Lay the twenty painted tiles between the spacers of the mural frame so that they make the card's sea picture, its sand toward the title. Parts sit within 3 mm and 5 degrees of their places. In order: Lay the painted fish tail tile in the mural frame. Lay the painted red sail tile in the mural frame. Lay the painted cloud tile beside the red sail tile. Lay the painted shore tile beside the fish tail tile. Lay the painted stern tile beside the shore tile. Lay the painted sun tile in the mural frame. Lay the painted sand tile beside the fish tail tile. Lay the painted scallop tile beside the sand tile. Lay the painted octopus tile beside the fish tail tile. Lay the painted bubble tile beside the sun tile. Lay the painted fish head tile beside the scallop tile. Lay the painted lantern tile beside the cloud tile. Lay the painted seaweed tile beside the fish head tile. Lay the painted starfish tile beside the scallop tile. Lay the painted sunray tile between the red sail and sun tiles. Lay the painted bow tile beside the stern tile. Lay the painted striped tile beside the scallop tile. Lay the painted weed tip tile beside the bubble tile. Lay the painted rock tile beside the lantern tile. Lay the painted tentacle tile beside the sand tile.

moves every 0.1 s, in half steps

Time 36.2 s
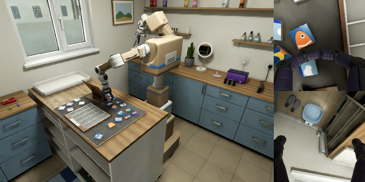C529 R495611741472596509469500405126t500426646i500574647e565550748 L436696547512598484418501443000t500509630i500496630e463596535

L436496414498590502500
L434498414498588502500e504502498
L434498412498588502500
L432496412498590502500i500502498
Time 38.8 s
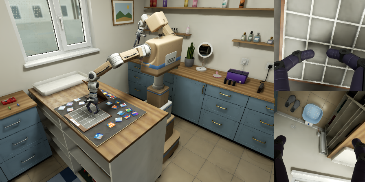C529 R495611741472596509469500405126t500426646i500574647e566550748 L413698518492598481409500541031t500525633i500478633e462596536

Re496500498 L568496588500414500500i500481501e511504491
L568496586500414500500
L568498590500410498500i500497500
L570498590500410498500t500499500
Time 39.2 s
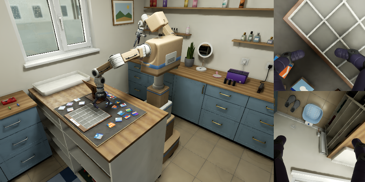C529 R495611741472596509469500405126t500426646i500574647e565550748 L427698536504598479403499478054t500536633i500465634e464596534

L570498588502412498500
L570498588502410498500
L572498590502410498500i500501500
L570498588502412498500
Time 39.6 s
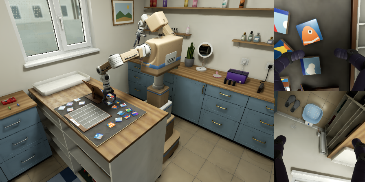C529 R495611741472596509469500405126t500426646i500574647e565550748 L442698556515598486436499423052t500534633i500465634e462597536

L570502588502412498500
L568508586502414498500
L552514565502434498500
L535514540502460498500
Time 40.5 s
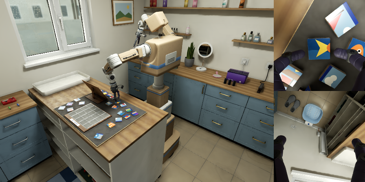C529 R495611741472596509469500405126t500426646i500574647e565550748 L455701573521598498491500400052t500534633i500466634e459598538

L502498502
L502500500
hold
hold
hold
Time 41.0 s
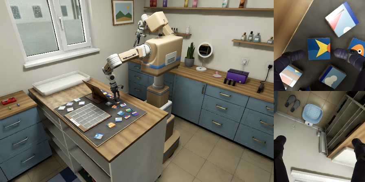C529 R495611741472596509469500405126t500426646i500574647e565550748 L455702573521598498490500400052t500534633i500466634e459598538

L502508502
L500520504
L500524502
L502520500
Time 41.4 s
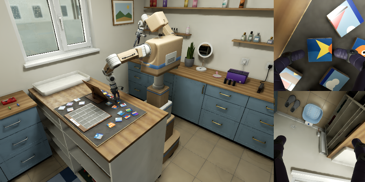C529 R495611741472596509469500405126t500426646i500574647e565550748 L454705573521598498490500400052t500534633i500466634e456599540

L504514500
L504508500t500496497i500505497
hold
Lt500496497
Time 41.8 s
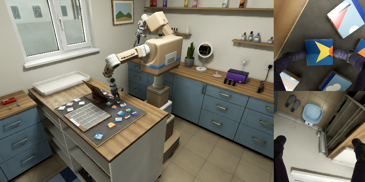C529 R495611741472596509469500405126t500426646i500574647e565550748 L454708573521598498490500400045t500531630i500470631e455600541

Lt500502501i500499500
Lt500500501i500504499
L502494502t500499501i500505498
L502490502t500496497i500506497
L502484500t500496497i500504498
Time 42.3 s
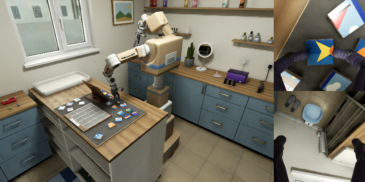C529 R495611741472596509469500405126t500426646i500574647e565550748 L454707573521598498490500400043t500531631i500472630e456599541

L502476496500502500500t500496498
L493470488500512500500i500505498
L482468473500528500500t500493498i500508498
L461470446500552502500i500509498
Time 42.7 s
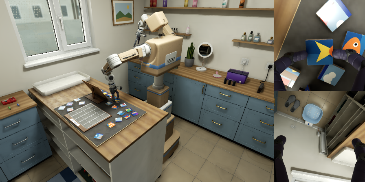C529 R495611741472596509469500405126t500426646i500574647e565550748 L451701569520598495475500403043t500530630i500471630e458598538

L443474421500576500500t500493498i500511497
L436480410498586500500
L436484408498590500500t500492497i500513495
L438490410498588502500
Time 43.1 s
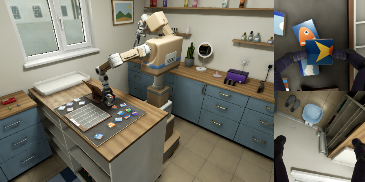C529 R495611741472596509469500405126t500426646i500574647e565550748 L437698549514598485423501436043t500530631i500471631e461596536

L436494410498588502500t500491496i500515494
L434496410498590502500e506500494
L434498408498590502500t500490496i500516493e504502496
L436496408498588502500e500500498
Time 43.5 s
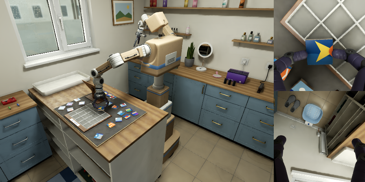C529 R495611741472596509469500405126t500426646i500574647e565551747 L422698530502598480400501496043t500530631i500471631e463595535

L434496406498590502500t500488495i500518492e492502504
L432502406498590502500
L436508412500586504500i500520491
L452510435498566504500
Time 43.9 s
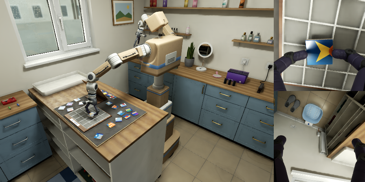C529 R495611741472596509469500405126t500426646i500574647e565550748 L408700511489598484417500556043t500530631i500471631e459597538

L469510458498542504500t500486494i500521490
L487506481498520502500
Lt500485494i500522489
hold
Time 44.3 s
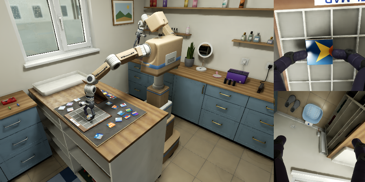C529 R495611741472596509469500405126t500426646i500574647e566550748 L405701507487598484425500566042t500530631i500471631e456600540

L502494500500500502500t500484493i500524488
hold
L504496502t500483492i500525487
hold
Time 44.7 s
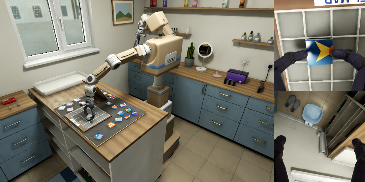C529 R495611741472596509469500405126t500426646i500574647e566550748 L405701507486598485425500567042t500530631i500471631e456600540

Lt500482492i500527486
hold
Lt500481491i500528485
hold
Lt500480490i500529483
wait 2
L506502502
L506508502
L506512502
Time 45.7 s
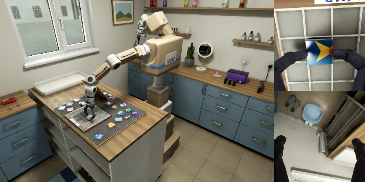C529 R495611741472596509469500405126t500426646i500574647e566550748 L405702507486598485425500566042t500530631i500471631e456600540

L504510500
L502506500
L504502500t500485493i500524489
Lt500495498i500509497
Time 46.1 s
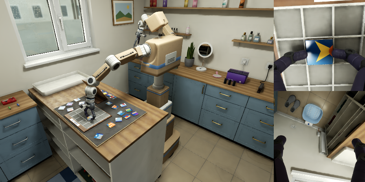C529 R495611741472596509469500405126t500426646i500574647e566550748 L405705507486598485425500567042t500530631i500471631e455601541

L504496502t500501500i500499500
Lt500503500i500497500
Lt500504500i500495501
L502490502i500496500
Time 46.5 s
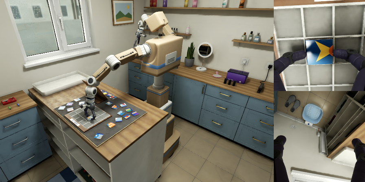C529 R495611741472596509469500405126t500426646i500574647e566550748 L405705507486598485425500567049t500533631i500468631e455601541

L506486502t500503502i500496503
L519480511500502500500i500498502
L536476526502504498500t500500501
L565476550506510496500
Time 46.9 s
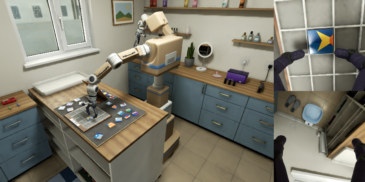C529 R495611741472596509469500405126t500426646i500574647e566550748 L410701512487598486427500568053t500535633i500466633e460597537

L591478572508514494500e567460454
L603480582508516494500e568466460
L606484586507516492500e564472468
L605490584507516492500
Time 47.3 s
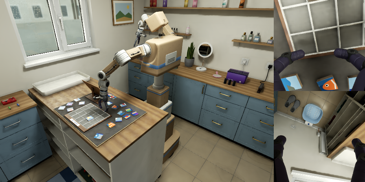C529 R495611741472596509469500405126t500426646i500574647e565550748 L432698529490599491436500577052t500535633i500466633e475588528

L603494582507516492500
L603496582507514490500
L607500583507516490500e524492493
L605504582507516490500e514504495
